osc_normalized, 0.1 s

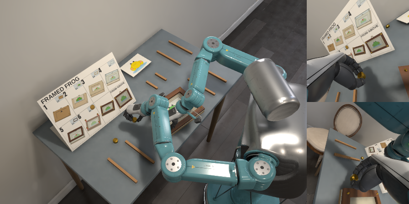R 500 64 88, 6 3 -100, 86 50 7, 18, tips 15 30 124, 24 62 125, 7 62 125. L 662 61 89, 8 0 -100, -99 -7 -8, 18, tips 15 -30 124, 24 -64 126, 7 -63 124. Base. Camera 320 742 1234, 20 -56 -80, -94 -33 -1

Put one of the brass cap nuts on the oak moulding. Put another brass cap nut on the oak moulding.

[0.010, -0.106, -0.003, -0.001, 0.004, 0.116, 0.94, 0.000, 0.000, 0.000, 0.000, 0.000, 0.000, 0.000, 0.000, 0.000, -0.068, 0.029, -0.001, 0.010, -0.003, 0.123, 0.93, 0.000, -0.007, -0.006, 0.000, 0.000, 0.000, 0.000, 0.000, 0.000, 0.000, 0.000, 0.000]
